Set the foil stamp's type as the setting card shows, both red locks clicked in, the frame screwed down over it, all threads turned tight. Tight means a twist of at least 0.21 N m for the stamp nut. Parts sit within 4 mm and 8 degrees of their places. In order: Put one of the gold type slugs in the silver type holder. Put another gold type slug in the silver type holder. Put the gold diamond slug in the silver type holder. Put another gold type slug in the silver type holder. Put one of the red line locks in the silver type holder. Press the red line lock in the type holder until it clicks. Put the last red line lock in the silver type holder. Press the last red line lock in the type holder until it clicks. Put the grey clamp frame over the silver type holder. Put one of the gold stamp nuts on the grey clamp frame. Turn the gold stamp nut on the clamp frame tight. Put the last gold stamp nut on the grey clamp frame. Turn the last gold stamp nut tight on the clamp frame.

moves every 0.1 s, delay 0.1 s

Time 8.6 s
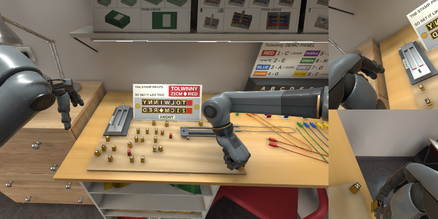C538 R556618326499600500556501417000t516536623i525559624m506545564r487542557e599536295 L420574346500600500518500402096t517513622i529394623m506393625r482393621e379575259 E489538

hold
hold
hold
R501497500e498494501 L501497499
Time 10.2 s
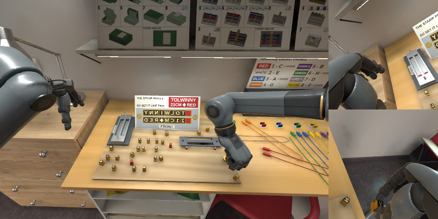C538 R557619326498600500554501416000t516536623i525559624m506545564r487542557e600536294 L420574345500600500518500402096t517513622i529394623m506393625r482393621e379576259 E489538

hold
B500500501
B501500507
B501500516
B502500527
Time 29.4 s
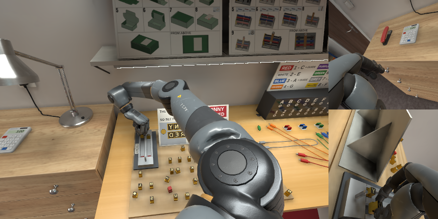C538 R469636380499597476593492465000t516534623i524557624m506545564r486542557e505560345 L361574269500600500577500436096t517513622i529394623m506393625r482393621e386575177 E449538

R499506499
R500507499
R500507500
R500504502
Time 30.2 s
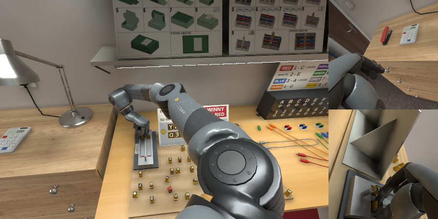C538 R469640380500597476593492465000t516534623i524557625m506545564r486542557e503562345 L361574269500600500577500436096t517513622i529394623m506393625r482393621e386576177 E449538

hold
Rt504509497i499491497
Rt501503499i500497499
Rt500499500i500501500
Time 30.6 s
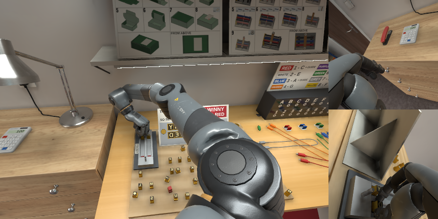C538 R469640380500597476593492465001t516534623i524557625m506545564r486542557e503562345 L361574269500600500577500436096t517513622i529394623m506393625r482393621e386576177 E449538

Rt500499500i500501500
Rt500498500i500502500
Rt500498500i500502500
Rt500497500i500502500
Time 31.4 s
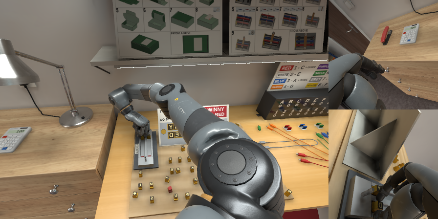C538 R469639380500597476593492465007t515530623i525561625m506545564r486542557e503562344 L361574269500600500577500436096t517513622i529394623m506393625r482393621e386575177 E449538

R496480489501510500500t501501500m500499503r500499503
R494487478503520500500m500499507r500499505
R507494467505529499500m500498507r500499505
R524496459505536499500m500500506r500499506
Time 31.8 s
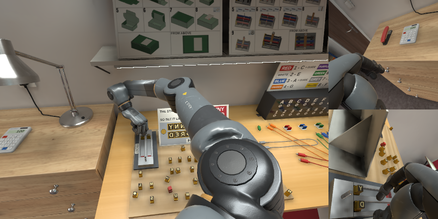C538 R467632374495598480584493446006t516530623i525562625m506544568r487541560e509558347 L361574269500600500577500436096t517513622i529394623m506393625r482393621e386576177 E449538

R536497457504539498500m500500505r500499505
R540498458504539497500
R540500459503539496500r500500502
R539502460502540496500
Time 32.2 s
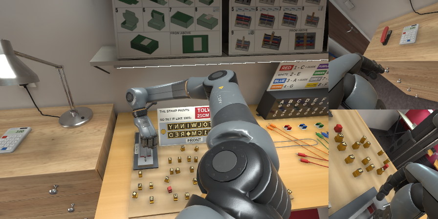C538 R481631356491599493541497409006t516530623i525562625m506543574r487540566e538553346 L361574269500600500577500436096t517513622i529394623m506393625r482393621e385575177 E449538

R539506462502540495500
R537510465501538495500
R528515474500531496500
R517517484500522497500
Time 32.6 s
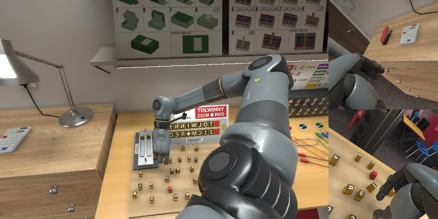C538 R497634342498600501485500401006t516530623i525562625m506543574r487540566e561539336 L361574269500600500577500436096t517513622i529394623m506393625r482393621e386576177 E449538

R507512493500512498500
hold
hold
R501500500
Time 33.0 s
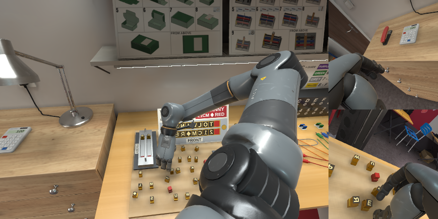C538 R501638339500600501470501405006t516530623i525562625m506543574r487540566e564536333 L361574269500600500577500436096t517513622i529394623m506393625r482393621e386575177 E449538

R502501499t500498500i500503500
R505504497
R508507496
R507509496500500501500
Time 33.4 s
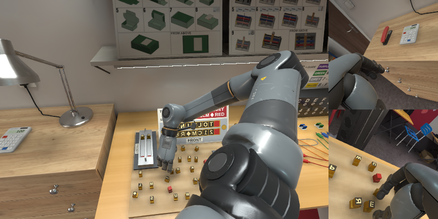C538 R502639338500600501470501405009t516529623i525565625m506543574r487540566e564536333 L361574269500600500577500436096t517513622i529394623m506393625r482393621e386575177 E449538

R504510497
R501509499
R500507500
hold
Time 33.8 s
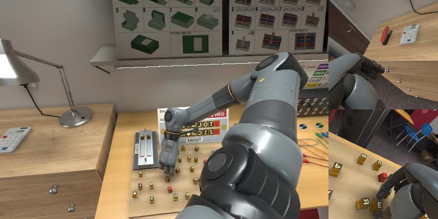C538 R503643337499600501470501405009t516528623i525565625m506543574r487540566e565537333 L361574269500600500577500436096t517513622i529394623m506393625r482393621e386575177 E449538

R500501500
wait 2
Rt501502500i500499500
Rt501505500i500496500
hold
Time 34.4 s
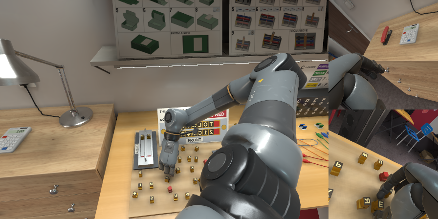C538 R503644337499600501470501405008t517529623i525565625m506543574r487540566e564538334 L361574269500600500577500436096t517513622i529394623m506393625r482393621e386575177 E449538

Ri500496500
Rt500503500i500496500
Rt500503500i500496500
R500497500t500501500i500500501
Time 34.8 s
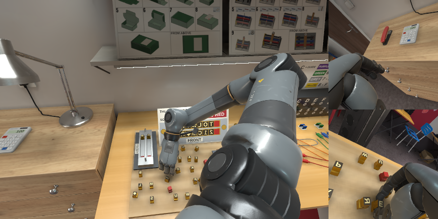C538 R503644337499600501470501405002t517533623i525560625m506543574r487540566e564538334 L361574269500600500577500436096t517513622i529394623m506393625r482393621e386575177 E449538

R500485500t500503499i500496499
R499473501500502500500t500508497i499491496m500500497r500500497
R495471505500510500500t501511496i499487494
R490475511499521500500t501511497i499490496m500500497r500500497
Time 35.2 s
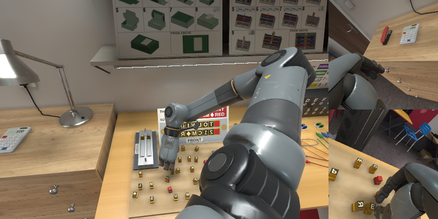C538 R503636338499600502467501406000t517538622i524554623m506543573r487540565e566534331 L361574269500600500577500436096t517513622i529394623m506393625r482393621e386575177 E449538

R481481523499531500500t500495502i501506503m500500503r500500503
R473486533500537500500t500497502i500504503r500500503
R468492538500540500500t500499502i500502502
R467496540500541500500i500497501
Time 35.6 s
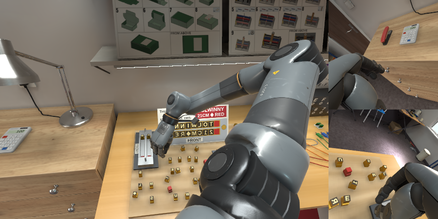C538 R494628349500600501427501432000t517538623i524556625m506543575r487540566e567529329 L361574269500600500577500436096t517513622i529394623m506393625r482393621e386575177 E449538

R466499539500541500500t500503500i500496500
R466500539501541501500t500503500i500496500
R466502539501541501500t500506499i499495498m500500499
R468504537501539500500t501510497i499490496m500500497r500500497
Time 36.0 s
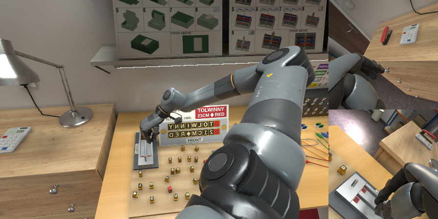C538 R480628366501600501401501487000t517540624i524553625m506543575r487540566e565533332 L361574269500600500577500436096t517513622i529394623m506393625r482393621e386576177 E449538

R474507530501532500500t502514495i499487494
R481509521501523501500t502513495m500500497r500500497e487507510
R491516510501513501500m500500497r500500497
R497520503m500500497r500500497
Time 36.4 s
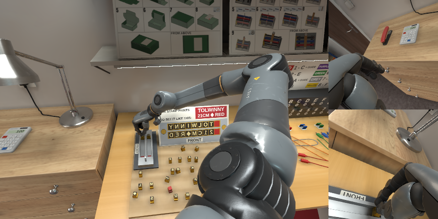C538 R470631378500600500404500529000t515543623i524551624m506544572r487540563e560538336 L361574269500600500577500436096t517513622i529394623m506393625r482393621e386576177 E449538

R501516499m500500497r500500497
Rm500500497r500500497
Rm500500497
Rm500500497r500501497
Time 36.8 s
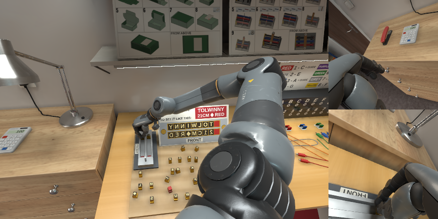C538 R470636378500600501405499531000t515543623i524551624m506544568r487541559e558541338 L361574269500600500577500436096t517513622i529394623m506393625r482393621e386576177 E449538

R501499498500498499500t503511496r500501498
R506495492500490500500t502505498i499494497m500500501r500500501
R513492484500480500500t502494500i501505500m500500506r500499505
R522494474500469500500t501486501i501513501m500501507r500500507
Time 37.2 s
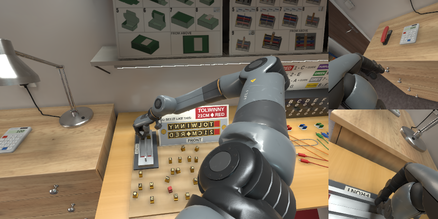C538 R472635376500600501402500521000t515542623i524551624m506544567r487541558e560540337 L361574269500600500577500436096t517513622i529394623m506393625r482393621e386576177 E449538

R528496467500462500500t501486501i501513501m500500506r500500507
R529497464500460500500m500500504r500500505
R529499463500459500500t500496500
R529501463499459500500
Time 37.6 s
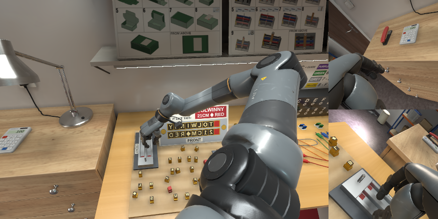C538 R483633362500600502406501465009t517529624i525564625m506544574r487541566e564536333 L361574269500600500577500436096t517513622i529394623m506393625r482393621e386576177 E449538

R530502464499459500500
R530504464499459499500
R529506465500460499500
R522510474500467499500
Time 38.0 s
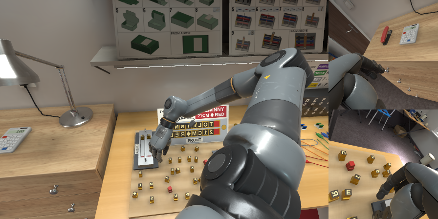C538 R495634345499600502444501417009t517528623i525565625m506544575r487540567e565534332 L361574269500600500577500436096t517513622i529394623m506393625r482393621e386576177 E449538

R514512483499477499500
R507508492499488499500
R503503498
R501500500500499499500
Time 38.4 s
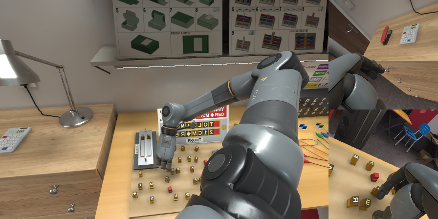C538 R501638339499600501470501405009t517528623i525565625m506544575r487540567e565536333 L361574269500600500577500436096t517513622i529394623m506393625r482393621e386576177 E449538

hold
hold
R505504497500507500500
R509508495500512500500
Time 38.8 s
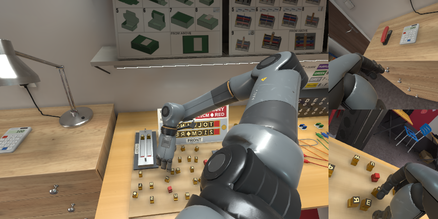C538 R501638339500600501469501405009t517528623i525565625m506544575r487540567e565536333 L361574269500600500577500436096t517513622i529394623m506393625r482393621e386576177 E449538

R509510495500509500500
R505510497
R502509499
R500507500
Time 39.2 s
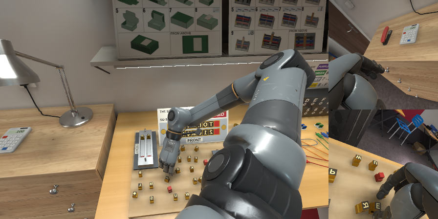C538 R504642337500600501459501409009t517528623i525565625m506544575r487540567e566535332 L361574269500600500577500436096t517513622i529394623m506393625r482393621e386576177 E449538

hold
R500501500
hold
hold
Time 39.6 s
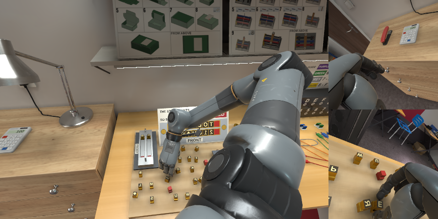C538 R504644337500600501459501409009t517528623i525565625m506544575r487540567e566536332 L361574269500600500577500436096t517513622i529394623m506393625r482393621e386576177 E449538

Rt500503500i500496500
R500500500t500505500i499494500
hold
Rt500504500i499494500
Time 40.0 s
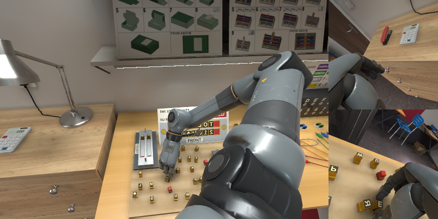C538 R504644337500600501459501409004t517531623i525561625m506544575r487540567e566536332 L361574269500600500577500436096t517513622i529394623m506393625r482393621e386576177 E449538

Rt500504500i499494500
Rt501502500i500496499
Rt501506498i499492497m500500499r500500498
Rt502512496i499488494m500500497r500500497
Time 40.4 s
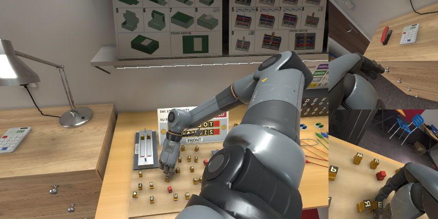C538 R504644337500600501459501409001t516533624i524558626m506544575r487540567e566536332 L361574269500600500577500436096t517513622i529394623m506393625r482393621e386576177 E449538

Rt502513495i499488494
Rt502514496i499487495m500500497r500500497
Rm500500497r500500497
Rm500500497
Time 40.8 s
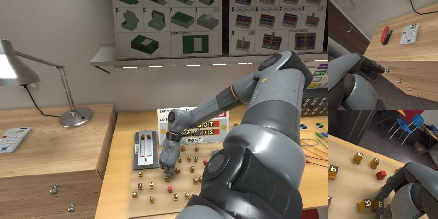C538 R504644337500600501459501409000t515534623i524557625m506544571r487541563e566536332 L361574269500600500577500436096t517513622i529394623m506393625r482393621e386576177 E449538

Rm500500497r500500497
R500497500
R500485500t504513496m500500497r500500497
R499473501500501500500
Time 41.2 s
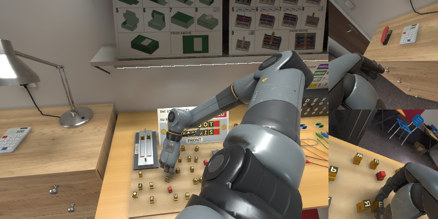C538 R504643337500600501459501409000t515535623i524557625m506544568r487541560e566536332 L361574269500600500577500436096t517513622i529394623m506393625r482393621e386576177 E449538

R495470505500509500500
R489474511500519500500i499486494m500501498r500501498
R480481523500528500500
R472486533499535500500
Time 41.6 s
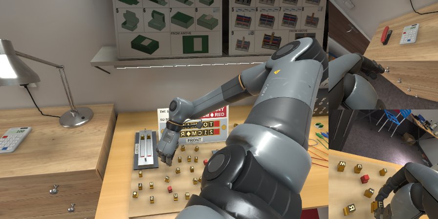C538 R500631341500600502442502419000t516534623i524557625m506544565r487541557e568528328 L361574269500600500577500436096t517513622i529394623m506393625r482393621e386576177 E449538

R468492539499538501500m500500499r500502499
R466496540500538501500
R466499539501538500500
R466500539501539500500
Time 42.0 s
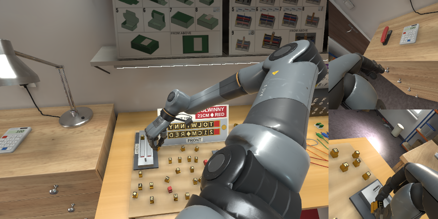C538 R487628358501600500407501462000t516534623i524557625m506545564r486543556e567529329 L361574269500600500577500436096t517513622i529394623m506393625r482393621e386576177 E449538

R467501539501538500500
R468503537501536500500
R473506530501530501500
R480508521501522501500
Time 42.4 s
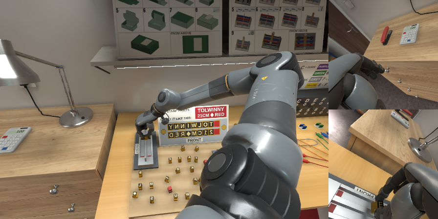C538 R473629374501600500401501516000t516534623i524557625m506545564r486543556e564536334 L361574269500600500577500436096t517513622i529394623m506393625r482393621e386576177 E449538

R490515511501512500500
R497520504e493510506
R500515500e494505504
R500505500
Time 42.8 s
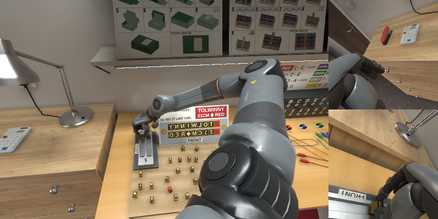C538 R470635378500600500405500531000t516534623i524557625m506545564r486543556e560542338 L361574269500600500577500436096t517513622i529394623m506393625r482393621e386576177 E449538

hold
hold
R500501500500503500500
R500502502500506501500
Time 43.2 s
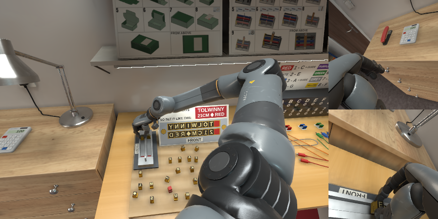C538 R470636378500600501405500532000t516534623i524557625m506545564r486543556e559542338 L361574269500600500577500436096t517513622i529394623m506393625r482393621e386575177 E449538

R500504502
R500506500501502500500
R500507499
R499505500500500499500
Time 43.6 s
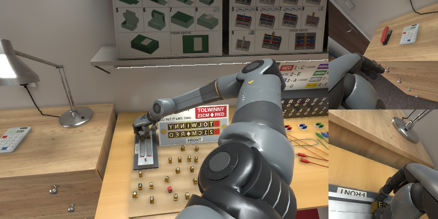C538 R469638379500600502407499537000t516534623i524557625m506545564r486543556e558542338 L361574269500600500577500436096t517513622i529394623m506393625r482393621e386575177 E449538

R500504501t505513496
R500501502
hold
hold
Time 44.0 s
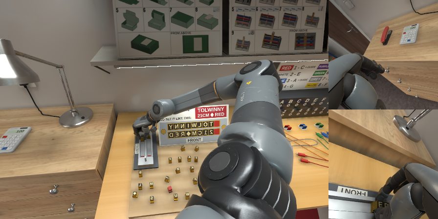C538 R469639379500600501407500537000t516534623i524557625m506545564r486543556e558543339 L361574269500600500577500436096t517513622i529394623m506393625r482393621e386575177 E449538

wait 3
R500501501
hold
hold
Rt503510497i499490496
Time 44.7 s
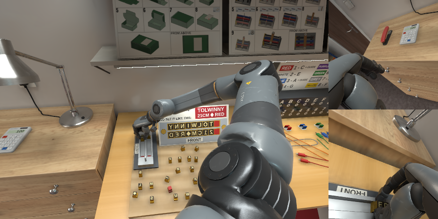C538 R469639380500600501407500537000t517534623i524557625m506545564r486543556e558543339 L361574269500600500577500436096t517513622i529394623m506393625r482393621e386575177 E449538

Rt501503499i500497499
Rt500499500i500501500
Rt500499500i500501500
Rt500499500i500502500
Rt500498500i500503500
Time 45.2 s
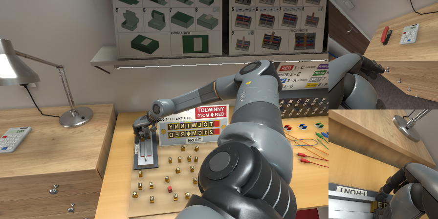C538 R469639380500600501407500537002t516532624i524558625m506545564r486543556e558543339 L361574269500600500577500436096t517513622i529394623m506393625r482393621e386575177 E449538

Rt500497500i500504500
hold
R500499500t500497500i500503500
R500490500
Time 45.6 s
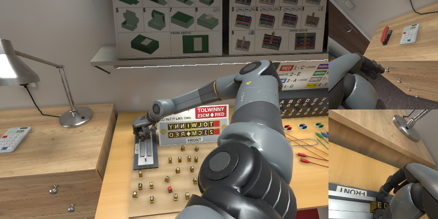C538 R469639380500600501407500537005t516531623i525561625m506545564r486543556e558543339 L361574269500600500577500436096t517513622i529394623m506393625r482393621e386575177 E449538

R502480499500498501500t501499500m500500502r500499502
R509481492500490500500t501501500m500499506r500498506
R517488484500481500500m500499507r500497506
R525493478500472500500m500499507r500498507
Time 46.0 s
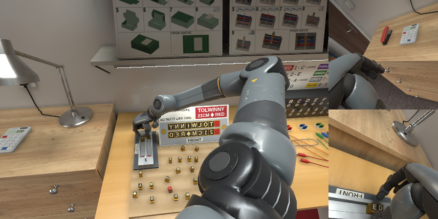C538 R471633378500600501405500531008t517529623i525563625m506544566r487542558e560540337 L361574269500600500577500436096t517513622i529394623m506393625r482393621e386575177 E449538

R531496474500466500500m500500505r500499505
R534498471500463500500r500500504
R535498470499462500500m500501502
R535499469499462500500
